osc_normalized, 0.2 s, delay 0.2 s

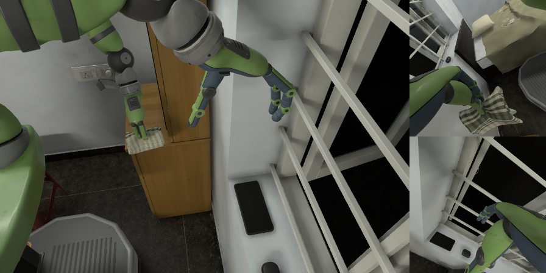R 695 -133 1280, 0 0 -100, 100 0 0, 118, tips 15 -28 141, 23 110 144, 6 110 144. L 474 217 891, 5 7 -100, -20 98 6, 4, tips 13 -25 147, 22 -43 144, 6 -46 143. Camera 606 -461 1620, 8 65 -76, 99 -15 -3

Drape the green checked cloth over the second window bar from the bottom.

[0.000, 0.000, 0.000, 0.000, 0.000, 0.000, -1.00, 0.000, 0.000, 0.000, 0.000, 0.000, 0.000, 0.000, 0.000, 0.000, 0.157, -0.212, 0.114, -0.011, -0.102, 0.195, 1.00, 0.000, 0.000, 0.000, 0.000, 0.000, 0.000, 0.000, 0.000, 0.000]
